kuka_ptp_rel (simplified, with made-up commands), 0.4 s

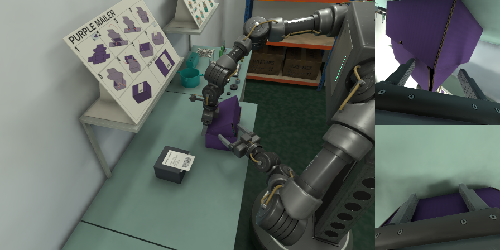R joints 85 -14 -121 58 -58 3 -22, 575 52 44, 15 3 -99, 16 -99 -1, 86. L joints 31 43 -104 117 57 -12 -148, 443 113 103, 81 -59 -6, 59 81 -6, 90. Torso joints 786. Base. Camera 301 857 841, 30 -67 -68, -93 -37 -5

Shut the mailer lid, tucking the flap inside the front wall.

R: PTP_REL {A1 -1.03, A2 -0.56, A3 -0.73, A4 -2.11, A5 0.66, A6 0.47, A7 -1.05}
L: PTP_REL {A1 0.03, A2 -0.04, A3 0.01, A4 -0.12, A5 -0.06, A6 -0.02, A7 0.13}
L: GRIP(90.0)
